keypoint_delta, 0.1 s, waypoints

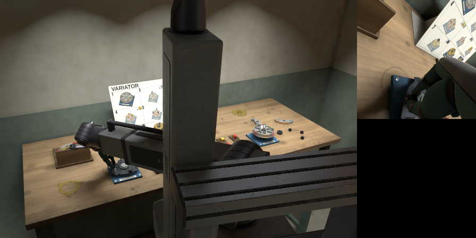R -257 770 1077, 25 97 -5, 19 0 98, 0, tips 14 38 123, 16 62 122, 7 33 73, -8 30 67, -17 31 59. Base. Camera 1674, 1 46 89, 100 -2 0

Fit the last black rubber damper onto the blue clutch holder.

R500507499500499502500499502t502508497i501493499m500500500r500500499l501499499 B500500500
